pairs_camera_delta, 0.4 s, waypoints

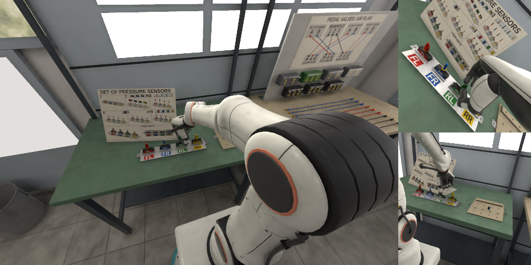R -98 42 781, 0 72 70, -52 -59 61, 6, tips 24 47 155, 25 87 156, 9 62 105, -14 57 94, -30 55 84. Base. Camera 1492, 0 -72 -70

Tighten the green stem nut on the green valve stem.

position x=-1 y=+0 z=+1 rotation rx=+0.1 ry=-12.5 rz=-11.4 grip=+1 thumb thumb_x=+0 thumb_y=+0 thumb_z=+0 index index_x=+0 index_y=+0 index_z=+0 middle middle_x=+0 middle_y=+0 middle_z=+0 ring ring_x=+0 ring_y=+0 ring_z=-1 little little_x=-1 little_y=+1 little_z=-1 | base forward=+0 left=+0 turn_left=+0.0
